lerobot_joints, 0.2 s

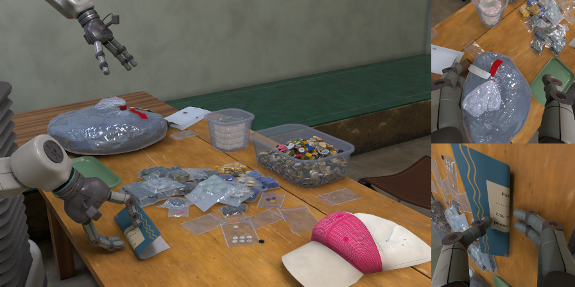R joints 10 54 -49 125 -15 -48 -122, 482 -192 33, 57 20 -79, -75 -26 -61, 35, tips 0 -27 146, 12 24 146, -12 27 146. L joints 64 119 -79 126 -52 22 -138, 474 425 239, 45 -32 -84, -44 -89 10, 126, tips 0 76 145, 12 -74 147, -12 -74 147. Torso joints 45. Camera 549 -1233 590, 11 93 -34, 99 -13 -4
{"right_j1.pos": 10.0, "right_j2.pos": 53.6, "right_j3.pos": -49.1, "right_j4.pos": 125.1, "right_j5.pos": -14.7, "right_j6.pos": -47.7, "right_j7.pos": -121.7, "right_grip.pos": 28, "right_thumb_x.pos": 0.0, "right_thumb_y.pos": -26.7, "right_thumb_z.pos": 145.6, "right_index_x.pos": 11.5, "right_index_y.pos": 24.3, "right_index_z.pos": 146.4, "right_middle_x.pos": -11.5, "right_middle_y.pos": 26.5, "right_middle_z.pos": 146.3, "left_j1.pos": 64.3, "left_j2.pos": 119.3, "left_j3.pos": -78.9, "left_j4.pos": 126.1, "left_j5.pos": -51.7, "left_j6.pos": 22.0, "left_j7.pos": -138.3, "left_grip.pos": 100, "left_thumb_x.pos": 0.0, "left_thumb_y.pos": 75.5, "left_thumb_z.pos": 145.3, "left_index_x.pos": 11.5, "left_index_y.pos": -74.1, "left_index_z.pos": 146.7, "left_middle_x.pos": -11.5, "left_middle_y.pos": -74.2, "left_middle_z.pos": 146.7, "t1.pos": 45.0}

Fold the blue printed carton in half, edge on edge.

{"right_j1.pos": 17.6, "right_j2.pos": 53.7, "right_j3.pos": -52.7, "right_j4.pos": 127.9, "right_j5.pos": 0.1, "right_j6.pos": -59.1, "right_j7.pos": -128.6, "right_grip.pos": 26, "right_thumb_x.pos": 0.0, "right_thumb_y.pos": -26.1, "right_thumb_z.pos": 145.0, "right_index_x.pos": 11.5, "right_index_y.pos": 24.4, "right_index_z.pos": 146.5, "right_middle_x.pos": -11.5, "right_middle_y.pos": 24.6, "right_middle_z.pos": 146.2, "left_j1.pos": 64.4, "left_j2.pos": 119.3, "left_j3.pos": -78.9, "left_j4.pos": 126.1, "left_j5.pos": -51.7, "left_j6.pos": 22.0, "left_j7.pos": -138.4, "left_grip.pos": 100, "left_thumb_x.pos": 0.0, "left_thumb_y.pos": 74.9, "left_thumb_z.pos": 145.7, "left_index_x.pos": 11.5, "left_index_y.pos": -73.8, "left_index_z.pos": 146.9, "left_middle_x.pos": -11.5, "left_middle_y.pos": -74.8, "left_middle_z.pos": 146.5, "t1.pos": 45.0}
